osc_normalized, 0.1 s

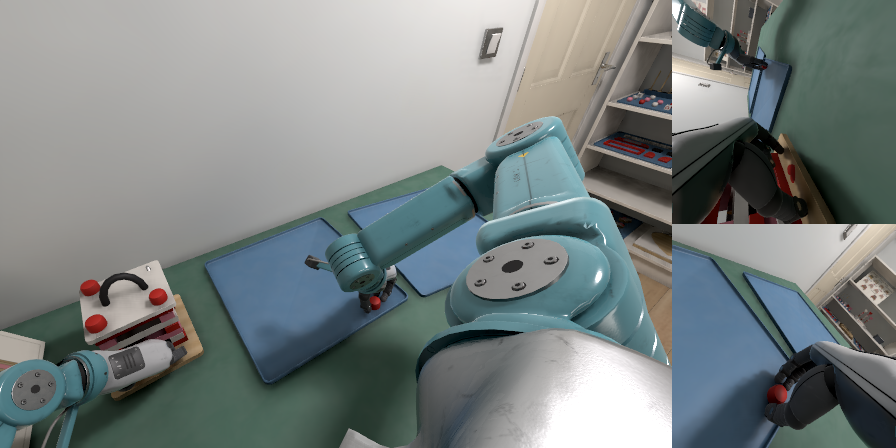R 279 -495 22, 0 0 -100, -16 -99 0, 30, tips 15 24 124, 24 69 125, 6 69 126. L 540 -167 23, 46 -22 -86, 40 92 -2, 47, tips 10 -5 123, 13 -89 125, 6 -43 73. Base. Head -59 37. Camera 118 -74 559, 41 -68 -60, -86 -52 0

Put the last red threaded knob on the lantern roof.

[0.000, 0.000, 0.000, 0.000, 0.000, 0.000, 0.55, 0.000, 0.008, 0.000, -0.003, -0.012, 0.000, 0.000, -0.012, 0.000, 0.000, 0.000, 0.000, 0.000, 0.000, 0.000, 0.05, 0.000, 0.000, 0.000, 0.000, 0.000, 0.000, 0.000, 0.000, 0.000, 0.000, 0.000, 0.000, 0.000, 0.000]
